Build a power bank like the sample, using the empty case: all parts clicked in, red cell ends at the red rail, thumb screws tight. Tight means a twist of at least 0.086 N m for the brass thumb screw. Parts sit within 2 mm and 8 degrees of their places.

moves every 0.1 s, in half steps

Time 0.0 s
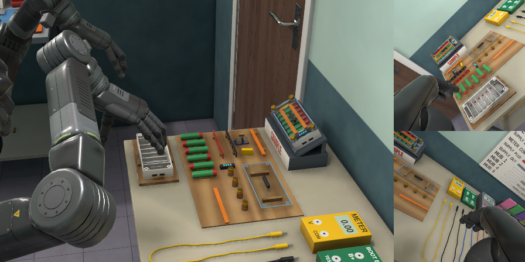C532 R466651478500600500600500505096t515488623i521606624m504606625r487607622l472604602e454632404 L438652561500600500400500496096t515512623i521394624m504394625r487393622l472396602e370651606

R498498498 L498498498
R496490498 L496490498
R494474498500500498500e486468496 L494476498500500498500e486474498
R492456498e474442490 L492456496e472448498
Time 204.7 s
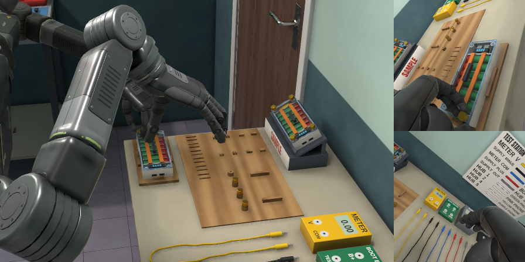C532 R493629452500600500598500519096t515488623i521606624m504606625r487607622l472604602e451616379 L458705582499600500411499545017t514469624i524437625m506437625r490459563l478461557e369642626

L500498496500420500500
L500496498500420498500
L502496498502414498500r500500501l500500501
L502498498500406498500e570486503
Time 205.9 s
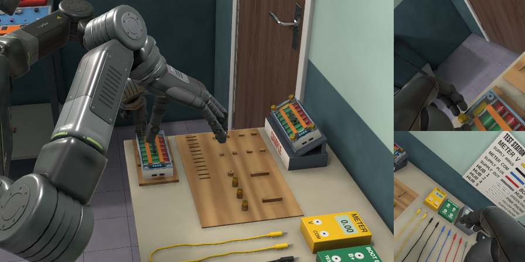C532 R494629452500600500598500519096t515488623i521606624m504606625r487607622l472604602e451616379 L459706581501600500510499401019t515470624i524436625m506436625r490459566l479461559e417637616

L498498500500458502500
hold
L498498500
hold
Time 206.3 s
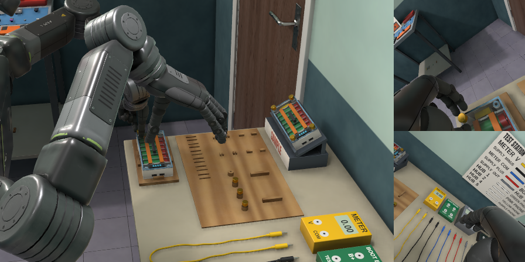C532 R493629452500600500598500519096t515488623i521606624m504606625r487607622l472604602e451616379 L459706581500600500529500404019t515470624i524436625m506436625r490459566l479461559e420634614

Lt500497500i500503500m500505500
hold
Lt500497500i500504500m500505500
Lt500497500i500504500m500501500
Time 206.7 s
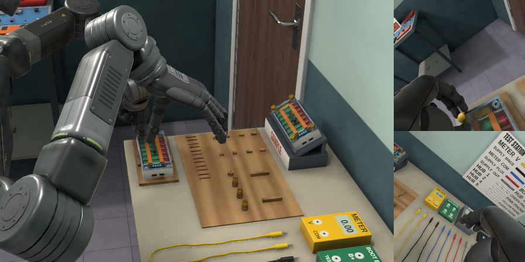C532 R494629452500600500598500519096t515488623i521606624m504606625r487607622l472604602e452616379 L459706581500600500528500404013t515467624i524439625m506440625r490459566l479461559e420634614

Lm500499500
Li499500500m500502499
Lt501487496i499505498m500508497r500500498l500500498
Lt501484494i499507497m500510496r500500497
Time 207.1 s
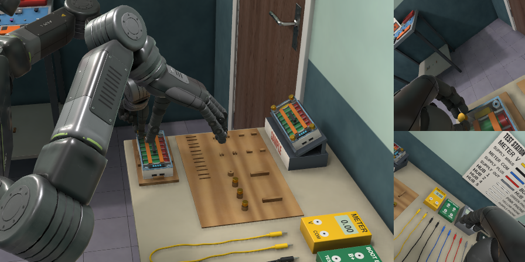C532 R494629452500600500598500519096t515488623i521606624m504606625r487607622l472604602e452616379 L459706581500600500528500404008t516464624i523442625m506441625r490459565l479461558e420634614

L498498500500520500500t502483493i499508497m499510496l501500497
L496498500500564500500t502481492i498509497m499511495r500500497
L496498500500604500500t502480491i498509496l501499498e440488533
L494496500500624498500t501478491i498510496m500512494r499500497l500500498
